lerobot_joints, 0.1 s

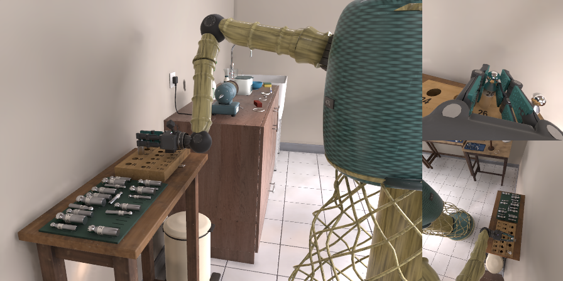R joints 107 38 23 118 -9 95 146, 775 -355 103, 94 -33 -2, -33 -94 0, 25. Torso joints 695. Camera 631 941 510, -9 -95 -31, -100 9 0
{"j1.pos": 106.7, "j2.pos": 38.5, "j3.pos": 23.3, "j4.pos": 117.6, "j5.pos": -9.5, "j6.pos": 94.6, "j7.pos": 145.7, "grip.pos": 23, "t1.pos": 694.7}

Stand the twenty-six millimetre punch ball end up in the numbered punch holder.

{"j1.pos": 106.5, "j2.pos": 38.6, "j3.pos": 23.5, "j4.pos": 117.6, "j5.pos": -8.2, "j6.pos": 92.7, "j7.pos": 145.3, "grip.pos": 20, "t1.pos": 694.7}
